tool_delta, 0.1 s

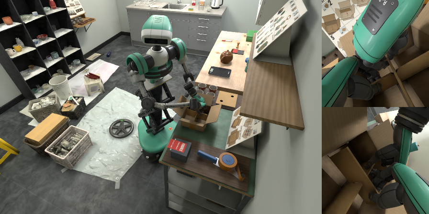R 278 1004 1013, 36 93 -7, 29 -4 96, 0, tips 15 37 124, 24 54 125, 6 51 125, -10 43 56, -22 42 51. L 268 1022 1075, -3 99 -12, -91 2 40, 0, tips 16 -42 124, 24 -56 125, 7 -56 126, -10 -43 56, -22 -42 50. Base. Camera 1930, -3 67 74, 100 4 0

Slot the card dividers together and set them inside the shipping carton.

R507500518500500500500t500508497i499496499m500497498r500500500l501499501 L502501501499500501501t500492497i499505498m500504497r500501500l501500500 B500500500
